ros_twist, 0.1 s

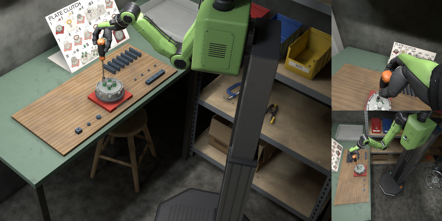R 548 -202 1163, 20 27 -94, 81 -59 0, 52, tips 15 13 124, 23 80 125, 6 80 125, -10 40 66. Base. Camera -8 1325 2317, 12 -72 -69, -98 -20 4

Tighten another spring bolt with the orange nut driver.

twist: {linear: {x: 0.002, y: 0.008, z: 0.002}, angular: {x: -0.35, y: 0.22, z: 0.51}}
gripper: {position: 0.052}
thumb: {thumb_x: 0.000, thumb_y: 0.000, thumb_z: 0.000}
index: {index_x: 0.000, index_y: 0.000, index_z: 0.000}
middle: {middle_x: 0.000, middle_y: 0.000, middle_z: 0.000}
ring: {ring_x: 0.000, ring_y: 0.000, ring_z: 0.000}
cmd_vel: {linear: {x: 0.000, y: 0.000}, angular: {z: 0.00}}
